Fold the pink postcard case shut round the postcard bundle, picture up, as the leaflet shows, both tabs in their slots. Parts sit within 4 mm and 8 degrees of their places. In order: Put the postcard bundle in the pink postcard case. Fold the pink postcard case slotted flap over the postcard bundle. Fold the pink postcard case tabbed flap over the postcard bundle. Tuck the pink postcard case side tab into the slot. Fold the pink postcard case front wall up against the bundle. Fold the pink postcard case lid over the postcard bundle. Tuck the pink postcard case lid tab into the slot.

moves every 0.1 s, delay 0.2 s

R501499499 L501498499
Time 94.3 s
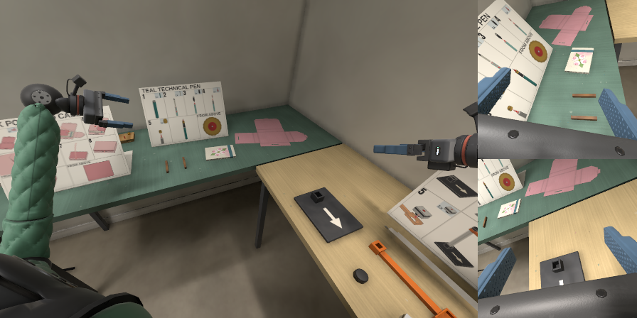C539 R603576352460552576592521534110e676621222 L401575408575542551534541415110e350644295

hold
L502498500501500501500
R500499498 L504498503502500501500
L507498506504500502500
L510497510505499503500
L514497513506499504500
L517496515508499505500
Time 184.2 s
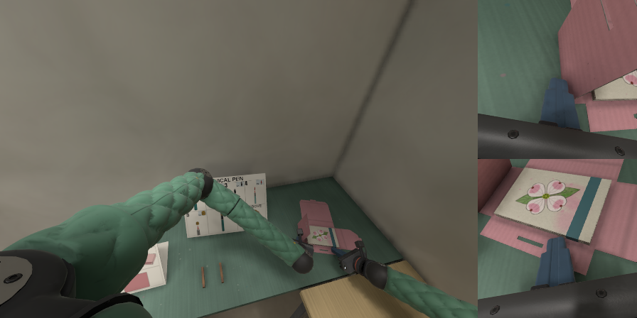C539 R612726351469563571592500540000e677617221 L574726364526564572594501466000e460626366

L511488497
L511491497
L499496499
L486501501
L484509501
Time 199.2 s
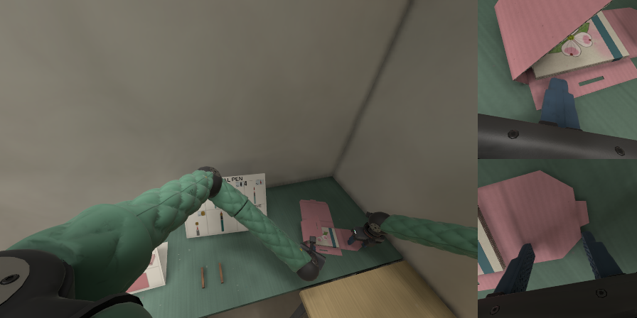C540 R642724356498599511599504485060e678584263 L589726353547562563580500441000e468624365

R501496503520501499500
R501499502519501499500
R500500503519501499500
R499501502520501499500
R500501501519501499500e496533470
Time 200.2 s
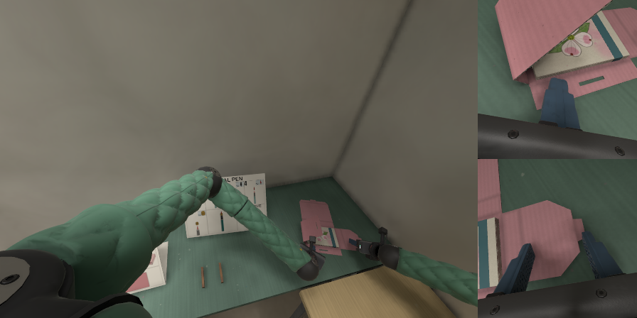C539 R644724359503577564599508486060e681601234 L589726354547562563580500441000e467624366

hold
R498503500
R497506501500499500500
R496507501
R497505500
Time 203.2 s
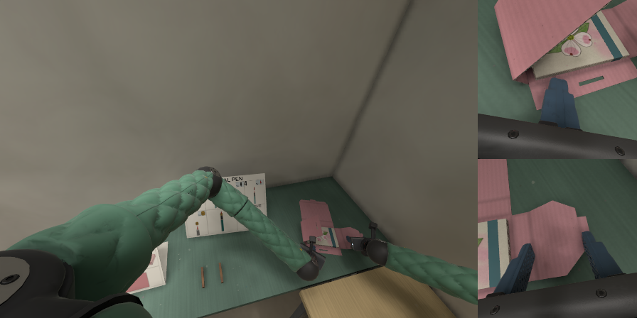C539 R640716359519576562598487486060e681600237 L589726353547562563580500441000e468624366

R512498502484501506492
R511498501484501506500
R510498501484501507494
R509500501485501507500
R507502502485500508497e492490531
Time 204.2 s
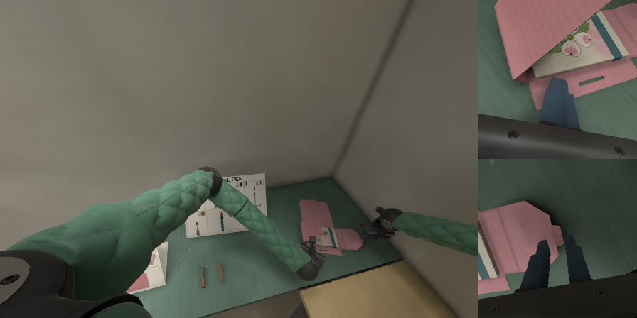C539 R652718361497599515599505486020e680583258 L589726353547562563580500441000e468624366

hold
R499498499
hold
hold
hold
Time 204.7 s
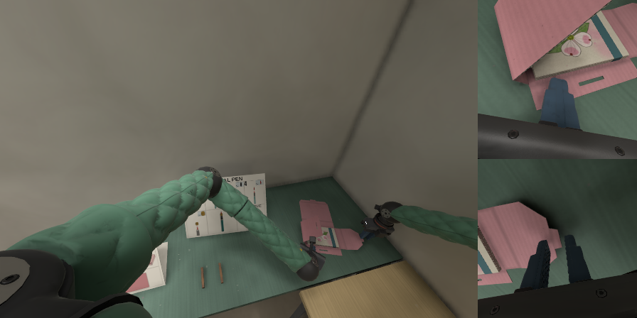C539 R652720361488599501598512486020e677586262 L589726353547562563580500441000e468624365

R498499500
hold
hold
hold
R499508500
R498517501e491513512
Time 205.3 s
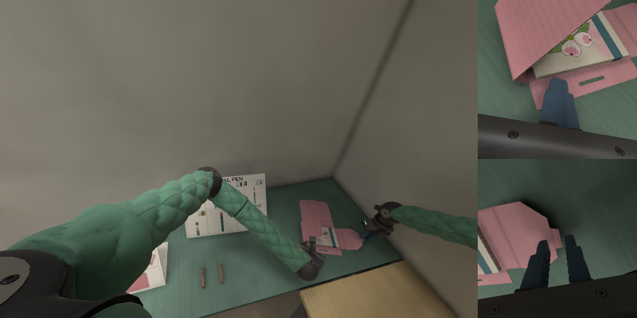C539 R652720361488599501598512486020e677586263 L589726353547562563580500441000e468624365

R497517501
R498510501
R495505499500500498500
R494500499500500495500
R493496500499500490500
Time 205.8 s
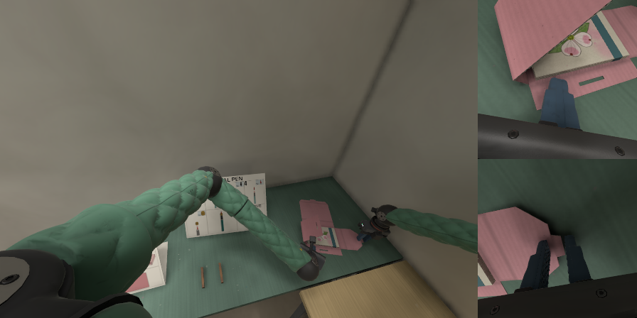C540 R652726362488599501598512486020e675589265 L589726353547562563580500441000e468624365

R493494500498500487500
R491496501498500488500
R489499501499500491500e489500521
R491502500
R496503500
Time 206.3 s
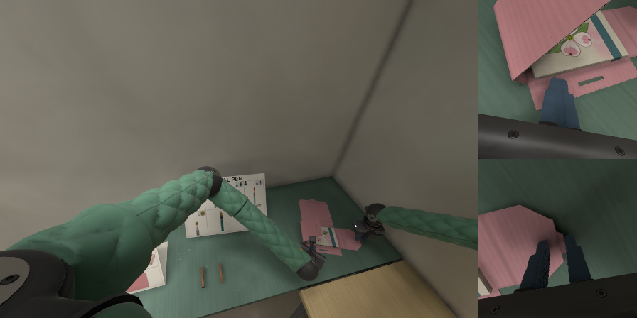C539 R649726362507600499599493486020e673586271 L589726353547562563580500441000e467624366

R497503499
R495500500
R494499500500500501500
R494499500500500502500
R496500500500500504500
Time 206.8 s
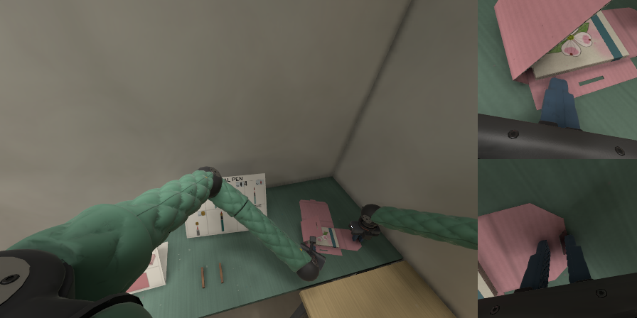C539 R647727363508600499599491486020e672586274 L589726353547562563580500441000e468624365

R498501500501500505500
hold
R500498499
R500489499
R501479499500499501497
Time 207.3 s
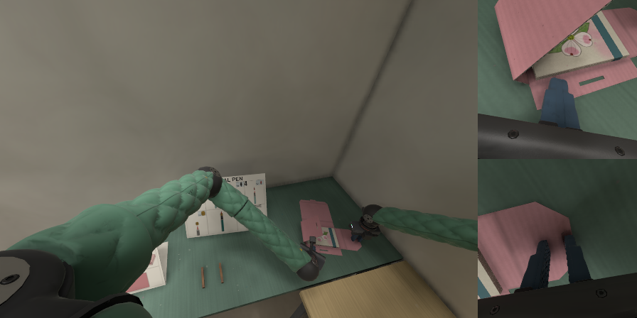C539 R646728363503600500599497486020e673587273 L589726353547562563580500441000e468624365

R505472498504497502500e509487489
R509474495508495502491
R510483493512493501500
R508493494514492501497
R506498494515492500500
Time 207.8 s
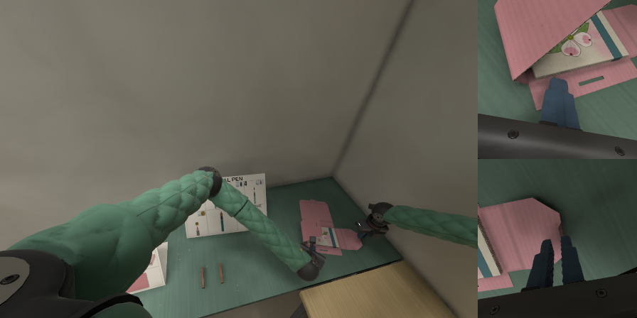C540 R649717361500600508600500491011e677581266 L589726353547562563580500441000e468624365

R507498494516492500494
R506498493516491500500
R505499493516491500500
R502500496516491501500
R501502497516492503500
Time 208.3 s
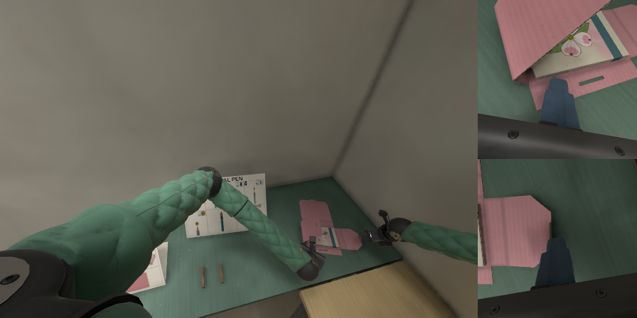C539 R653717358497594535600501507000e683581250 L589726353547562563580500441000e468624366

R500504498516492504500
R500504499515492503500
R499504499515492503500
R498504499516492504500
R497504498516491504500
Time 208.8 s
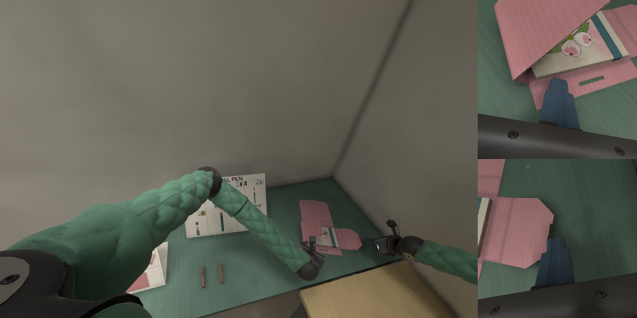C539 R654718358486580558597501522000e685587238 L589726353547562563580500441000e467624366

R498504497515492504500e496519492
R499502498510495502500e496515496
hold
R498498500
hold
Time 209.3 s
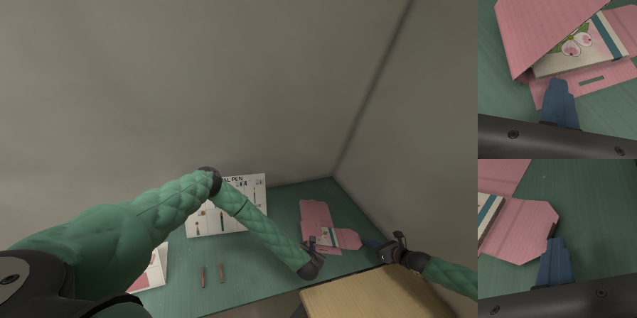C539 R654721358474564572594500534000e684596230 L589726354547562563580500441000e467624366

R498500499
R496504500
R494509500
R494509500
R496506500
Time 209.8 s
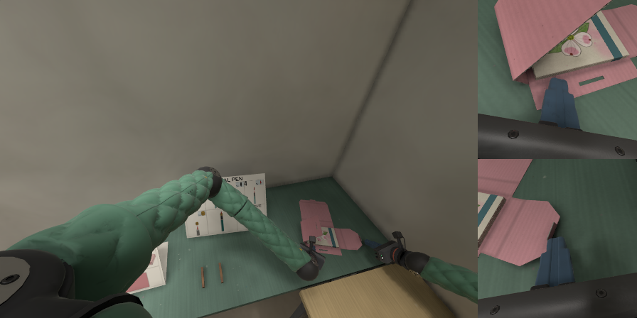C539 R653722358474564572594500534000e684597229 L589726354547562563580500441000e468624366

R495502500
R494500499
R494494499
R494489500
R492484500
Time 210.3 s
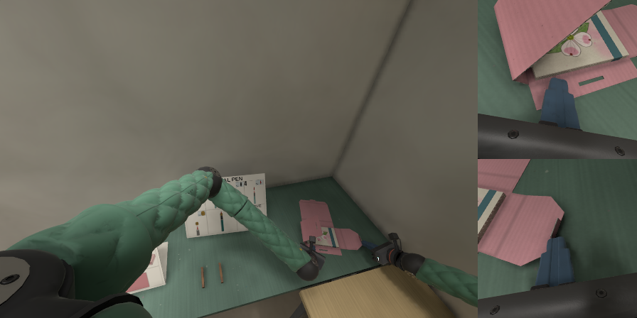C539 R651724358474564572594499534000e682601229 L589726353547562563580500441000e467624366

R489481500
R484479501
R479477502
R471478503500499501500
R465483504
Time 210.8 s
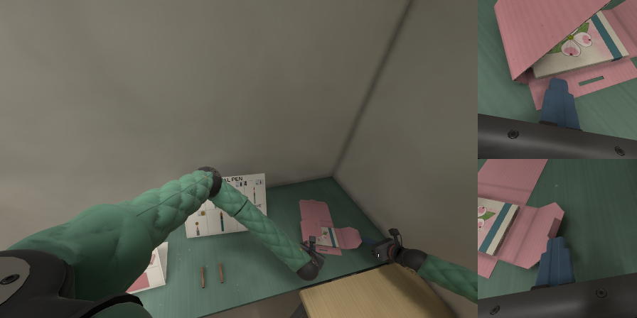C539 R647715359475564572594499534000e684598226 L589726354547562563580500441000e467624366

R462492504
R460500505
R462507505
R465514504
R473522502
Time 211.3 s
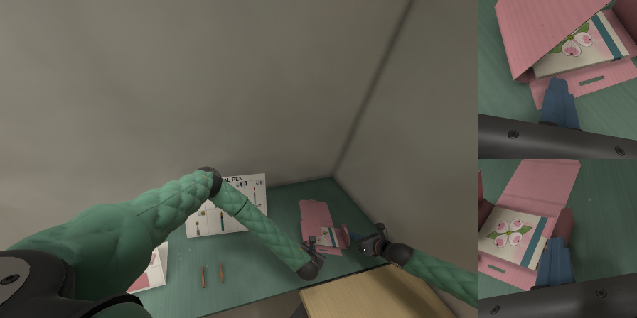C539 R630710361473564572594500535000e682603224 L589726354547562563580500441000e468624366

R483525501500501500500
R499516496500507500500
R515502491500512500500
R522496487500515500500
R524496489501515499500
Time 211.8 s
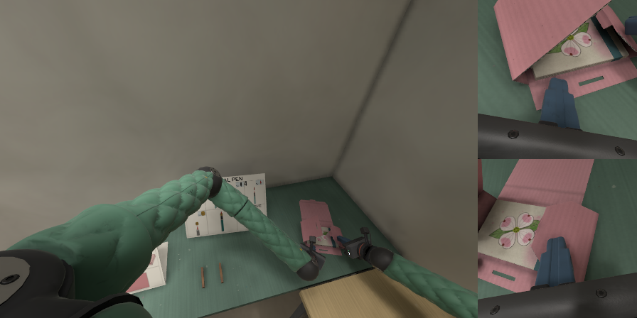C539 R622720361478565573596501529000e676618222 L589726353547562563580500441000e468624366

R521509490501513499500e486525478
R518519493500510500500e485525486
R509519497500505500500
R501512499
R495505500
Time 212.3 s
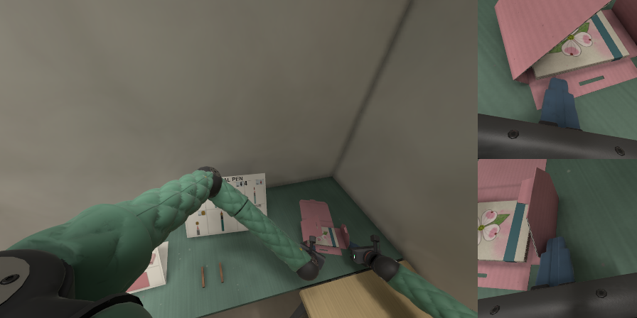C539 R633724357494564576600501508000e670629208 L589726354547562563580500441000e468624366

R491500500
R492499500
hold
R495495500
R494491500
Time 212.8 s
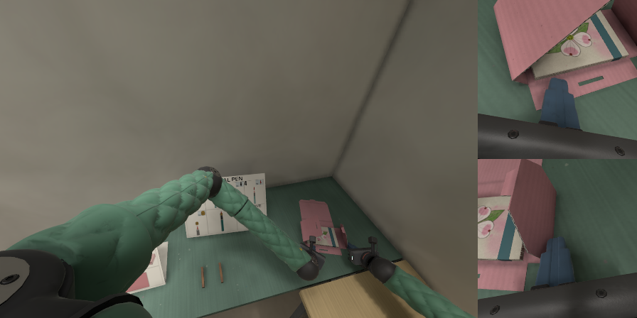C539 R632726357495564577600500507000e667633208 L589726354547562563580500441000e468624366

R492488500
R489488500
R486490501
R487492501
R499497500
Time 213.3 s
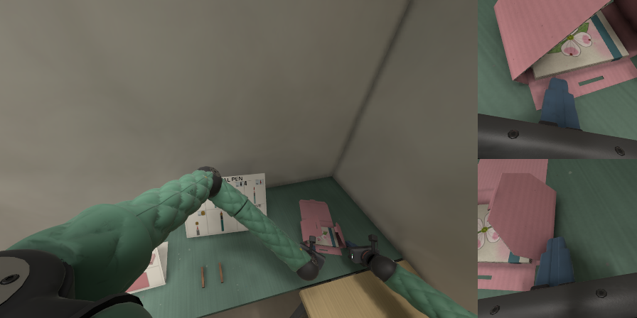C539 R630721357496564577600499506000e668631207 L589726354547562563580500441000e468624366

R513502498
R514510498
R506514498
R496510499
R491500501
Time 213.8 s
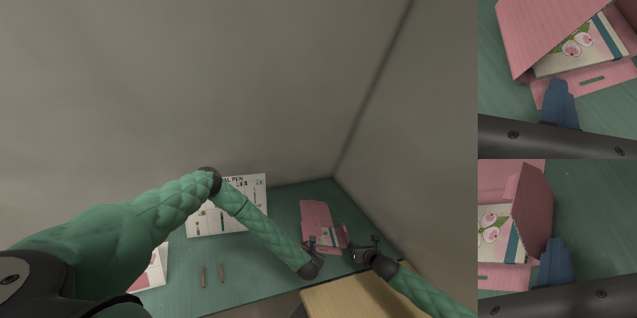C539 R633723357494564576600500507000e670629207 L589726354547562563580500441000e468624366

R487496501
R485495501
R482496501
R479497502e494508505
R481500502
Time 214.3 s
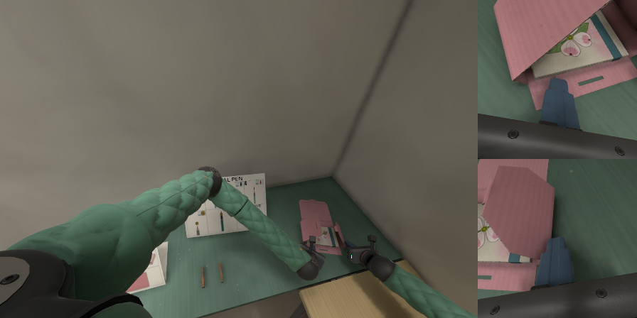C539 R629722357495564577600499506000e668632208 L589726354547562563580500441000e468624367

R487498502
R493496500
R498496499500498500500
R510497493500492500500
R520496485500485500500e527458509
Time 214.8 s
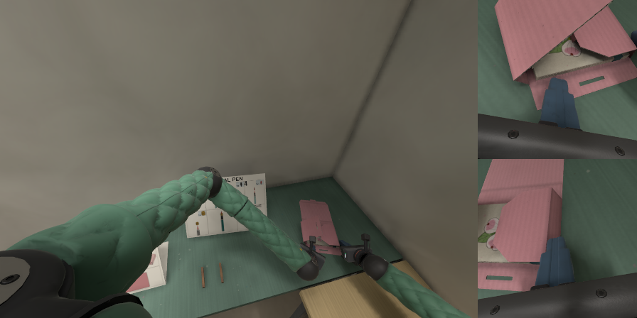C539 R623722358494564576600500507000e666635208 L589726354547562563580500441000e468624366

R515496476500482500500e529451509
R501498471500482500500
R484501481500488500500
R473503496 L496509499
R466505505 L497500499
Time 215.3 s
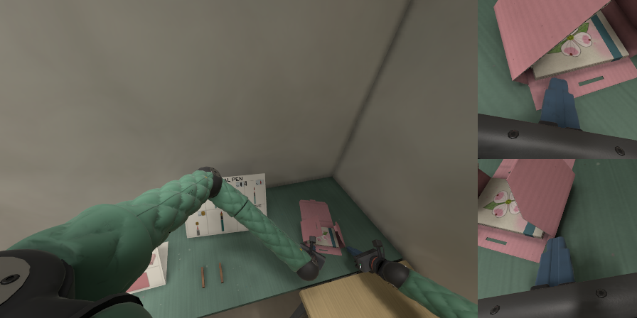C539 R627721348475564573594499533000e677617210 L589726354547562563580500441000e468624366

R467505507 L497491499498500501514
R478506504 L493486498496497495500
R490508500 L485487496494494488526e476505502
R497509498 L480491494492493485500
R498510498 L481492494492493484514
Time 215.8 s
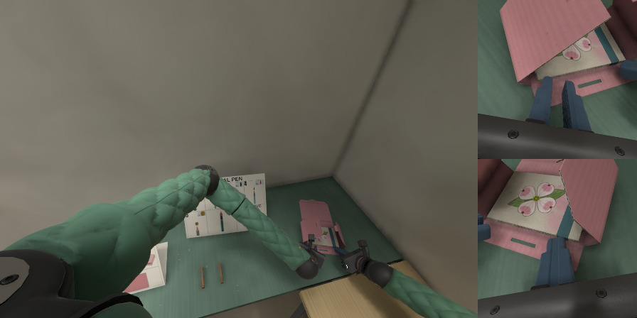C540 R614725350474564572594500535000e673623211 L586723352548563562582494443025e464623366

R498509498 L481492496493492483500
R499509498 L481494496493492483514
L482494497493492484500
L482494498493492484514
L483495505494493484500e469511491
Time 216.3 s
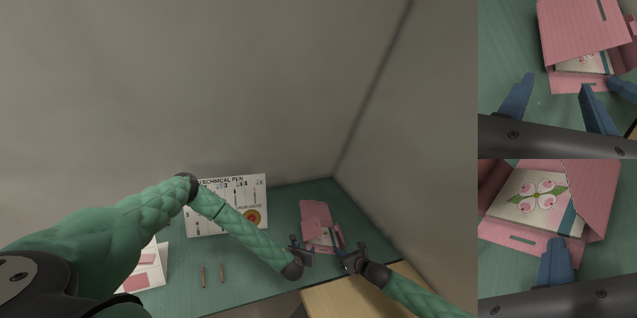C539 R615726351473563573594499535000e673625212 L578719351557556561582462458056e447630365

L483496515494493484500e470507493
L488499532496495489500e479499499
L494503544e490492505
L499502534500500499500
hold
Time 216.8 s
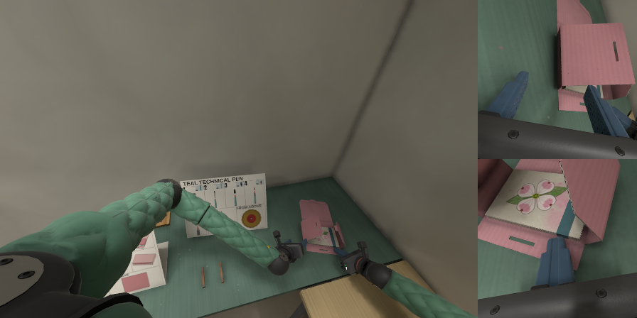C539 R615726351473563573594500535000e673625212 L571718360562548562575440472070e431635361

hold
L499499499
L500499500
L508499499
L517499497500501500500
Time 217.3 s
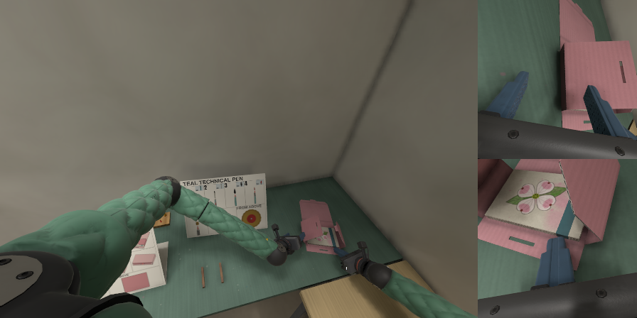C539 R615726351473563573594500535000e673625212 L571718366562548562575440472070e429633363

L522499496
L522499496
L520498496e522502500
L516499497500500500490e520500500
L512499497501500505500
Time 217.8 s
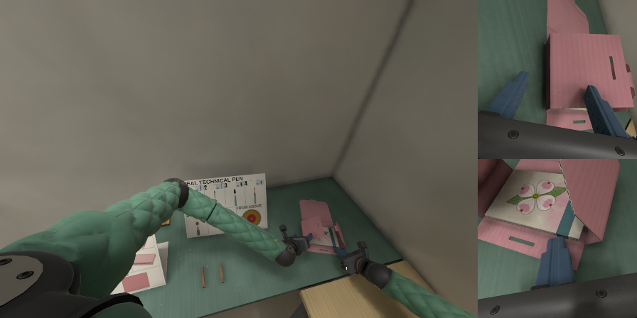C539 R615726351473563573594500535000e673625212 L580719365563548561574440471070e437635362

L509500496501500510478
L507499497501500512500
L504498497501500511500
L503498498502500511500
L502500498502500511500
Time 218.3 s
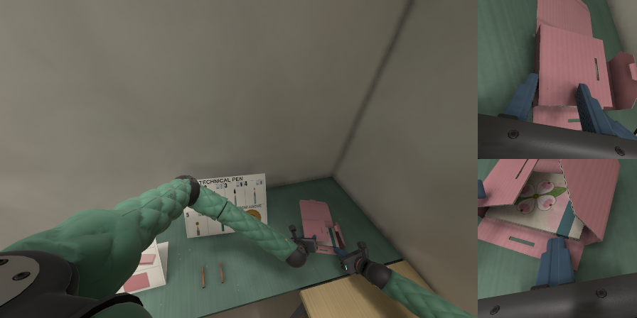C539 R615726351473563573594500535000e673626212 L586719363556555562582451470048e447633363

L503500499501500511500
L503500499501500512500
L503501499502500514500e529489504
R499508498 L503501499502500516500
R499499497 L502500499502500511500
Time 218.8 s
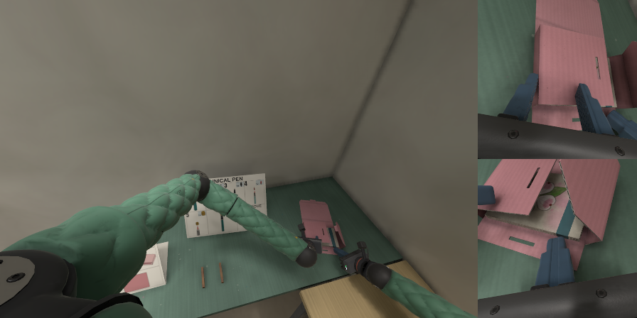C539 R615726351473563573594500535000e672626212 L588720363543563564590470469048e457628366

R499489497498501500514
R504485496498503506500 L499498499500500501500
R510486492497506513526
R514491489497507517500
R515492489497507518514
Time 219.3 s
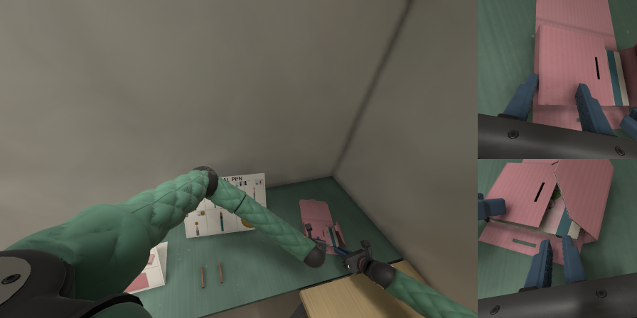C540 R616722349472563572595506532024e673622210 L588720362535567565593483468048e464624366

R516492490497508517500
R516492490498508517514
R515493489498507518500
R516493491498507518514
R517494499497507517500e508478523
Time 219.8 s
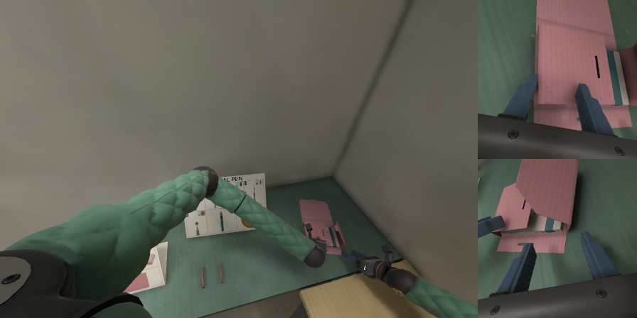C539 R624719344463556574591538517055e679611209 L588720362535567565593483468048e464624366

R517496509497507516500e505483530
R518498527499505510500e501491542
R513503541499502504500e496500550
R498502534e494507539
R483500516e494511519
